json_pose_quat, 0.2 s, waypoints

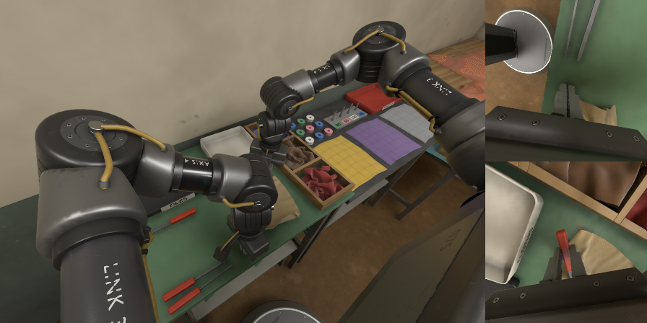R 519 -195 45, 0 0 -100, -82 -58 0, 15. L 356 13 22, 0 -1 -100, 100 -4 0, 2. Base. Camera 198 175 615, 52 -43 -74, -60 -80 5
{"right": {"position": [0.519, -0.195, 0.045], "rotation": [0.000, -0.888, 0.459, 0.001], "gripper": 0.015}, "left": {"position": [0.356, 0.013, 0.022], "rotation": [0.003, 0.722, 0.692, -0.004], "gripper": 0.002}, "base": [0.000, 0.000, 0.000]}

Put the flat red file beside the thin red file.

{"right": {"position": [0.525, -0.204, 0.051], "rotation": [0.001, -0.888, 0.460, 0.000], "gripper": 0.007}, "left": {"rotation": [0.002, 0.722, 0.692, -0.004], "gripper": 0.003}}
